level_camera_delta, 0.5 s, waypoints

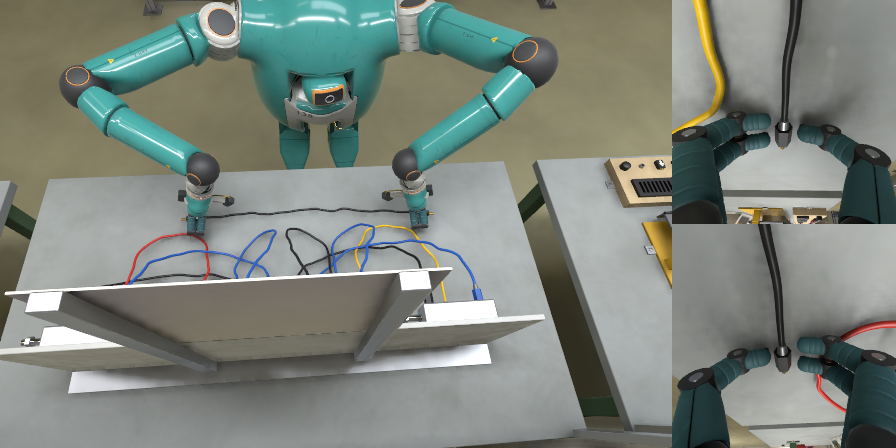R -344 927 457, -33 94 -5, 12 -2 -99, 25, tips 0 -22 129, 12 20 129, -12 21 131. L 263 928 486, 34 94 -3, 7 1 100, 25, tips 0 22 129, 12 -20 129, -12 -21 130. Base. Camera 931, 3 90 44, 100 -3 0

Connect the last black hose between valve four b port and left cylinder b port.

R500502501501500500486t500506500i500493501m500490500 L500502501501500500486t500493500i500505502m500509500 B500500500
